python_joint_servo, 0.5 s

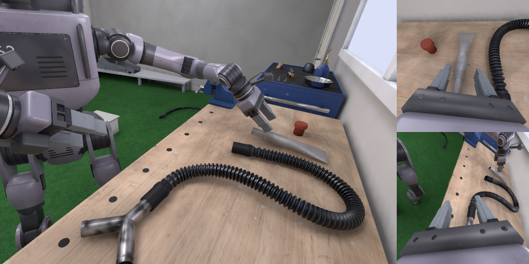R joints 80 1 -65 52 -62 81 -111, 475 111 172, -37 74 -57, 48 67 57, 56. L joints -9 73 16 99 -146 71 39, 441 656 90, 48 57 -67, 58 -77 -25, 56. Torso joints 375. Camera 872 119 389, -75 45 -49, 47 88 8
right.servo_j([1.404, 0.011, -1.140, 0.916, -1.081, 1.415, -1.935])
right.gripper.move(0.056)
left.servo_j([-0.155, 1.269, 0.280, 1.727, -2.543, 1.238, 0.674])
left.gripper.move(0.056)
torso.move(0.375)

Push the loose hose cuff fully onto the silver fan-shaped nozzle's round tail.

right.servo_j([1.404, 0.012, -1.141, 0.917, -1.081, 1.415, -1.934])
left.servo_j([-0.075, 1.234, 0.133, 1.590, -2.585, 1.101, 0.664])
